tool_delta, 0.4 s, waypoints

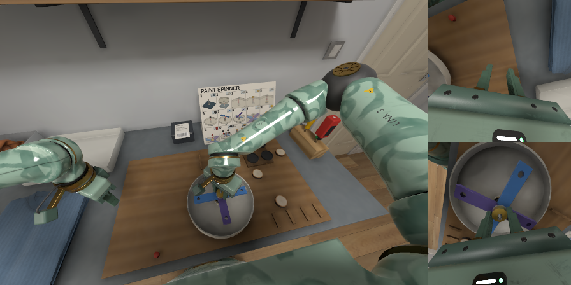R 24 489 214, 0 100 -1, -79 0 62, 30. L -320 435 168, 0 100 0, -95 0 32, 32. Base. Head -12 47. Camera 603, 0 73 68, 100 0 0

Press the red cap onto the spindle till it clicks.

R500500500500500500515 L500500500 B500500500
